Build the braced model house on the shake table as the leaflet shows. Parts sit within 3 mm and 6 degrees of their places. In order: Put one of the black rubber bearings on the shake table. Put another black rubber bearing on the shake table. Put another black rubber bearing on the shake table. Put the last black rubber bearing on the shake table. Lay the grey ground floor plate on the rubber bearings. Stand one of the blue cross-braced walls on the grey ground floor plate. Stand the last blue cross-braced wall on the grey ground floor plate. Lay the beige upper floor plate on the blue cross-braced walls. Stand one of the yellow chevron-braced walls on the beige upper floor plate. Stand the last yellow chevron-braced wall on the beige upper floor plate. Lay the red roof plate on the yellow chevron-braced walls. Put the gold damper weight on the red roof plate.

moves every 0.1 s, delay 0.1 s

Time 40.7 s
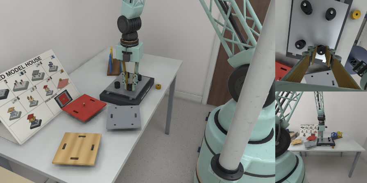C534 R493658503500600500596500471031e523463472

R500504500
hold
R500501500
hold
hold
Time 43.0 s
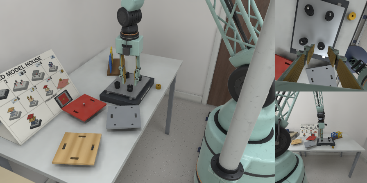C534 R493647501500600501596501472054e529455464

R494499456500492500540
R494509452500491500540
R494515451498491500540
R494517451498491500540
R494517451498490500540
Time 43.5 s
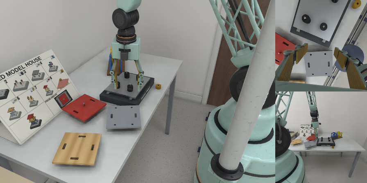C534 R490646478500600502599500487111e524451450

R494519452498491500540
R495524458498492500536
R496529465498493500500
R498529477498496500500
R500524488498498500500
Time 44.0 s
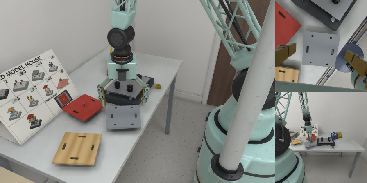C534 R487658454500600502600500503176e508458442

R500517496
R500510498
R501505499
hold
hold
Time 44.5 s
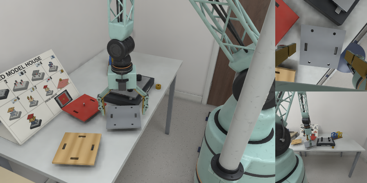C534 R487666451500600500600500505176e501464444

hold
R499506501
R499512502
R499514501500499500500
R501511500
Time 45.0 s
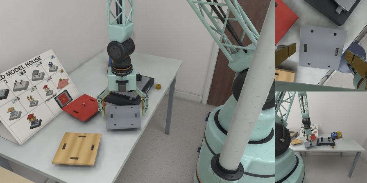C534 R486669452500600500600500505176e498467446

R500508500
R500506501
hold
hold
R500499499500500500460
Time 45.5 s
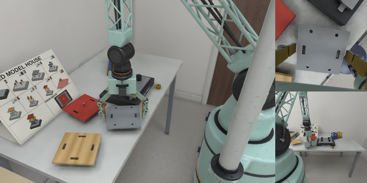C534 R487673452500600500600500506176e495471447

R500500500500500500460
R500500500500500500460
R500500500500500500460
R500500500500500500460
R500500500500500500490
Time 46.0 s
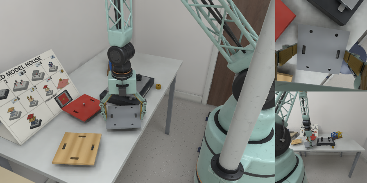C534 R487673452500600500600500506159e495470447

R500500500500500500490
R500500500500500500490
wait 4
R500491501
R500480503500501501500
R501470511500503500500
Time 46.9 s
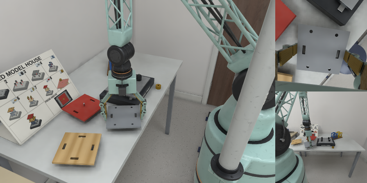C534 R487672452500600500600500506159e496469447

R501465521500504500500
R502466532500505499500
R502470539500507500500
R502475544501508499500
R503478545501508499500
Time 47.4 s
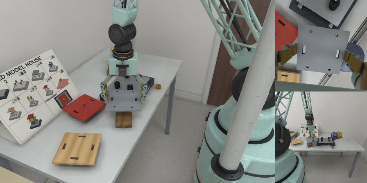C534 R487654465499600499600501497159e515456448

R503483547502509499500
R503488549502509500500
R502492551502509500500
R503495551502509499500
R503499551502510499500
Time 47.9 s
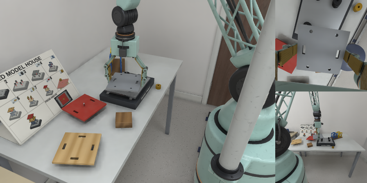C534 R488645491499600499598500480159e526454458

R503502551502510500500
R502508548502509500500
R502514542503507500500
R502518530503505500500
R501519516503503500500
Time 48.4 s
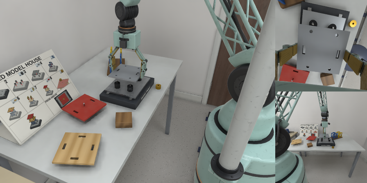C534 R490648517500600498593499464159e529461474

R500516507
R500510502
R500504500
hold
hold
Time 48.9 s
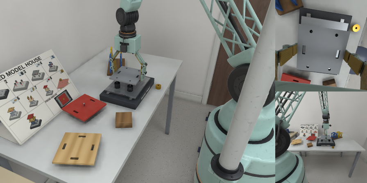C534 R490654521500600500592500461159e526466479

hold
R500501500
R500503501
R500505501
R500506500
R500505500
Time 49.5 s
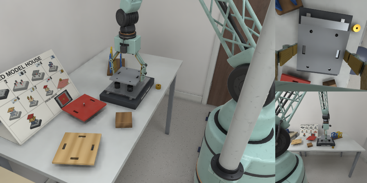C534 R490655522500600500592500461159e525467480

R500505500
R501505499
R501505499
R500504500
R500504501
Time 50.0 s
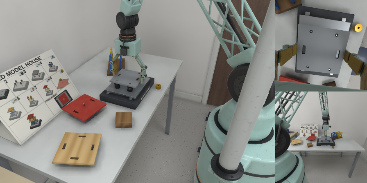C534 R490659521500600500592500461159e524469481

R500504500
hold
hold
R500500500500500500500
hold
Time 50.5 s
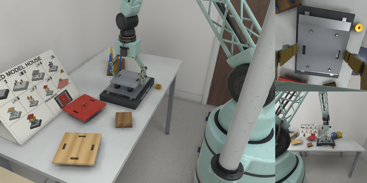C534 R490660521500600500592500461159e523469482

hold
hold
R500500500500500500517
hold
hold
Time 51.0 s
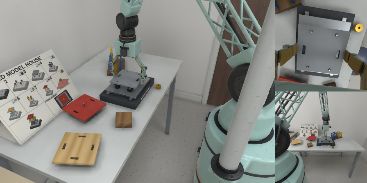C534 R490660521500600500592500461159e524469482

hold
hold
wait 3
R500491500
R499481501500500500460
R498468503500500500460
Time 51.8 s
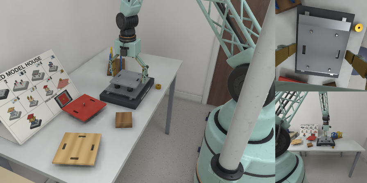C534 R490660521500600500592500461176e524469481

R495462509500498500460
R490464520500496500460
R483473532499494500460
R478484541499492499460
R477490544500490500460
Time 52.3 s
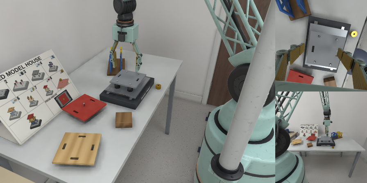C534 R485641530500600500594500467120e530461476

R475494545501490500460
R476494546501491500460
R476495546501491501460
R476495546501491501472
R476496545502491501500
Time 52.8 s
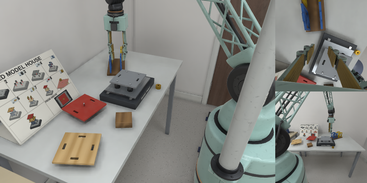C534 R473636554501600499599499484048e526472487

R476498545502490501500
R477502544502491502500
R478507540502492502500
R484513529502494501500
R490517518502496501500
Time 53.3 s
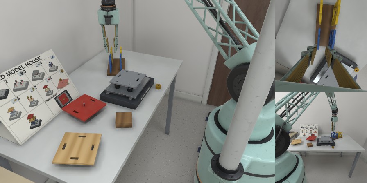C534 R460635578501600498600499502034e519488499

R495515509
R498510504
hold
R500502501
hold
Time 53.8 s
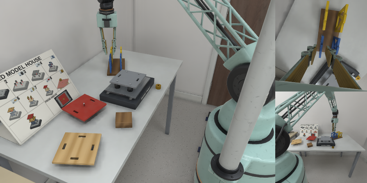C534 R457641583501600499600499505034e517494503

hold
R500507500
R501515500
R501521500
R501521500
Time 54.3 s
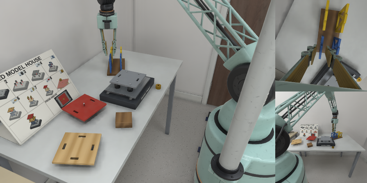C534 R457645583500600500600500505034e516496504

R500519500
R500517500501501500500
R500511500
R499506500
hold
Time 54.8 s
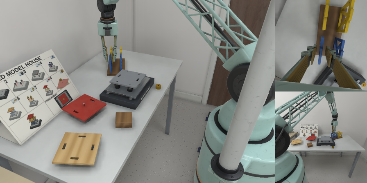C534 R458654583500600500600500504034e514500506

hold
R501500500500500500466
hold
R500500500
hold
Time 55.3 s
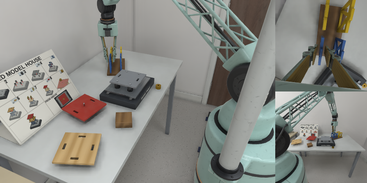C534 R458655583500600500600500504028e514501506

hold
hold
hold
hold
R500490499
R501478498
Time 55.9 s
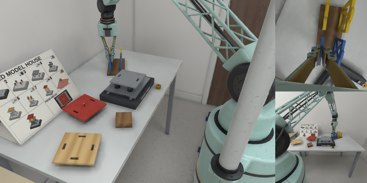C534 R457655583500600500600500504006e514501506

R503465492500502500500
R505459484500504500500
R508457475499505500500
R511460468499507499500
R512464464498508499500
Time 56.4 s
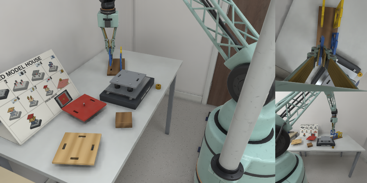C534 R460636576499600502600501499006e520485497

R513466461498509499500
R515475458497510499500
R516486453497511499500
R516496451497511498500
R517502450498511498500
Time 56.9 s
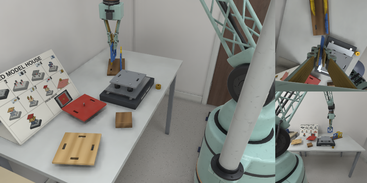C534 R468621554499600502598502481006e528465479

R516508451498511499500
R516512455498510499500
R511516467497507499500
R506519480497504499500
R503517491498502499500
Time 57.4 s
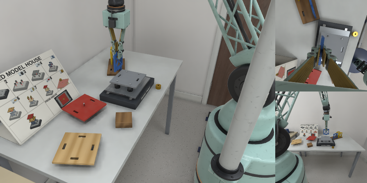C534 R476625531499600503593502464006e531456468

R501511497
R501505499499501500500
hold
hold
hold
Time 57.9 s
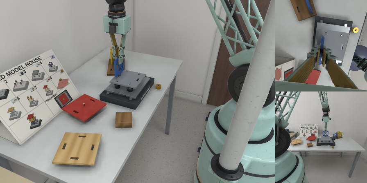C534 R477631527500600500592500460006e529458470

R500501501
R499503501499499500500
R499505501498499500500
R500505501
R500505501
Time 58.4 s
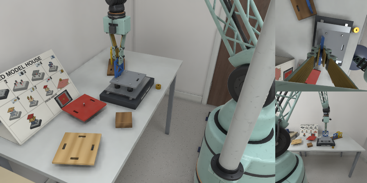C534 R477633528500600498592499461006e529459471

R500505500
R500505500
R500504500
R500504500
hold
